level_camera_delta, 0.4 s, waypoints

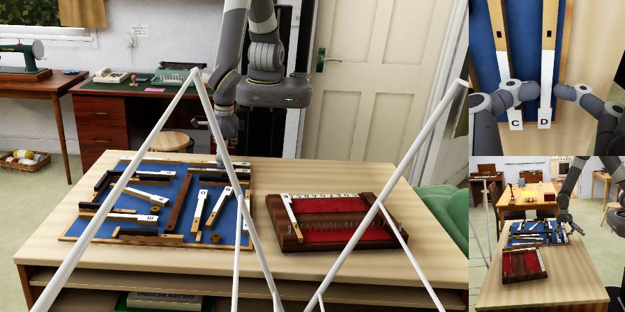R -20 542 1132, 0 100 5, 6 -5 100, 16, tips 0 -21 158, 30 125 157, 0 19 160, -30 125 157. Base. Camera 570, 1 42 91, 100 -3 0

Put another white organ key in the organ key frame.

R500502501500499500499t500500500i500500499m500499500r500500499 B500500500
